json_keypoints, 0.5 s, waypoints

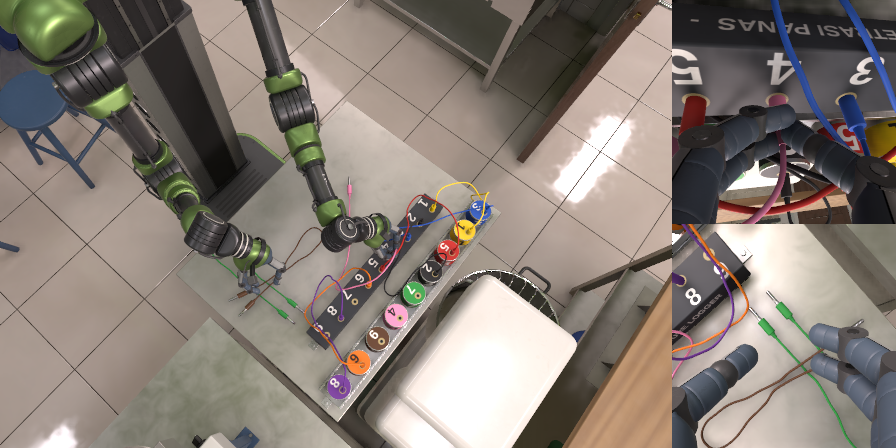R 557 -274 184, 38 -18 -91, -56 -82 -8, 36, tips 0 -27 145, 12 26 147, -12 26 146. L 735 41 77, 51 19 -84, -7 98 18, 0, tips 0 7 143, 12 -1 144, -12 -8 145. Base. Camera 856 -362 1369, -21 26 -94, 76 65 1
{"right": {"points": [511.4, -252.8, 292.6, 572.8, -251.1, 185.8, 541.4, -296.9, 181.5], "thumb": [0.0, -27.0, 145.3], "index": [11.5, 25.6, 146.7], "middle": [-11.5, 25.9, 146.5]}, "left": {"points": [674.6, 17.8, 177.7, 734.5, 50.3, 78.5, 736.0, 30.7, 74.9], "thumb": [0.0, 6.7, 142.7], "index": [11.5, -1.2, 144.1], "middle": [-11.5, -8.3, 145.3]}, "base": [0.0, 0.0, 0.000]}

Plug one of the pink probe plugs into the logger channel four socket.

{"right": {"points": [513.6, -253.4, 292.0, 574.8, -252.0, 185.1, 543.5, -297.9, 181.1], "thumb": [0.0, -26.9, 145.3], "index": [11.5, 25.8, 146.7], "middle": [-11.5, 25.7, 146.5]}, "left": {"points": [675.7, 17.5, 180.9, 735.3, 49.6, 81.3, 736.7, 30.0, 77.8], "thumb": [0.0, 6.9, 143.7], "index": [11.5, -3.2, 145.1], "middle": [-11.5, -7.0, 145.2]}, "base": [0.3, 0.0, 0.000]}
